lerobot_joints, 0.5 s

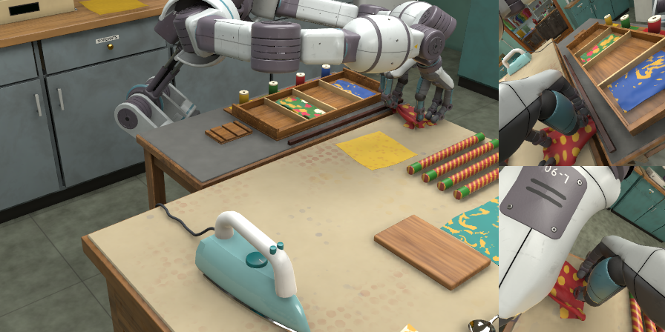R joints -35 131 70 99 100 -56 4, 790 -187 24, -14 -12 -98, 71 68 -18, 20, tips 21 38 153, 30 78 154, 6 78 154. L joints 114 15 -67 84 109 -91 -61, 688 -139 34, -1 -1 -100, 65 76 -1, 0, tips 22 -51 152, 30 -68 154, 6 -63 152. Torso joints 272. Base. Camera 762 -1879 808, -25 82 -51, 96 29 0
{"right_j1.pos": -34.8, "right_j2.pos": 131.2, "right_j3.pos": 69.5, "right_j4.pos": 98.6, "right_j5.pos": 99.8, "right_j6.pos": -55.8, "right_j7.pos": 4.1, "right_grip.pos": 16, "right_thumb_x.pos": 21.4, "right_thumb_y.pos": 37.9, "right_thumb_z.pos": 153.4, "right_index_x.pos": 29.6, "right_index_y.pos": 77.7, "right_index_z.pos": 154.4, "right_middle_x.pos": 5.7, "right_middle_y.pos": 78.1, "right_middle_z.pos": 154.2, "left_j1.pos": 113.8, "left_j2.pos": 14.8, "left_j3.pos": -66.8, "left_j4.pos": 83.6, "left_j5.pos": 108.7, "left_j6.pos": -90.7, "left_j7.pos": -60.7, "left_grip.pos": 0, "left_thumb_x.pos": 21.9, "left_thumb_y.pos": -51.0, "left_thumb_z.pos": 151.6, "left_index_x.pos": 30.1, "left_index_y.pos": -67.9, "left_index_z.pos": 154.3, "left_middle_x.pos": 6.4, "left_middle_y.pos": -63.5, "left_middle_z.pos": 152.0, "t1.pos": 272.1, "forward.pos": 0.0, "left.pos": 0.0, "turn_left.pos": 0.0}

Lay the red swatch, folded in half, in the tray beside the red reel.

{"right_j1.pos": -34.6, "right_j2.pos": 130.6, "right_j3.pos": 69.3, "right_j4.pos": 99.2, "right_j5.pos": 99.7, "right_j6.pos": -55.7, "right_j7.pos": 4.1, "right_grip.pos": 17, "right_thumb_x.pos": 21.3, "right_thumb_y.pos": 37.5, "right_thumb_z.pos": 153.0, "right_index_x.pos": 29.6, "right_index_y.pos": 77.8, "right_index_z.pos": 154.5, "right_middle_x.pos": 5.7, "right_middle_y.pos": 78.2, "right_middle_z.pos": 154.1, "left_j1.pos": 113.8, "left_j2.pos": 14.7, "left_j3.pos": -66.8, "left_j4.pos": 83.6, "left_j5.pos": 108.7, "left_j6.pos": -90.7, "left_j7.pos": -60.7, "left_grip.pos": 0, "left_thumb_x.pos": 23.8, "left_thumb_y.pos": -69.1, "left_thumb_z.pos": 144.5, "left_index_x.pos": 29.2, "left_index_y.pos": -53.5, "left_index_z.pos": 148.5, "left_middle_x.pos": 6.6, "left_middle_y.pos": -60.6, "left_middle_z.pos": 150.6, "t1.pos": 272.1, "forward.pos": -0.1, "left.pos": -0.1, "turn_left.pos": 0.0}
